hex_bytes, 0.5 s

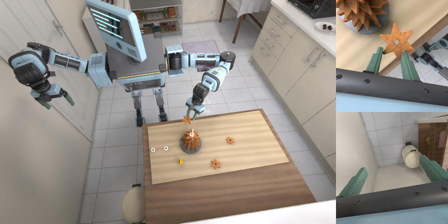R -581 617 497, 0 100 0, 99 0 16, 110. L 108 881 576, -25 94 -23, -71 -1 71, 38. Base. Camera 1769, -4 82 57, 100 5 0

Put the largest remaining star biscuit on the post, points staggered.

800800800800800800000AE264E3AA81B8087CAB4D800800800
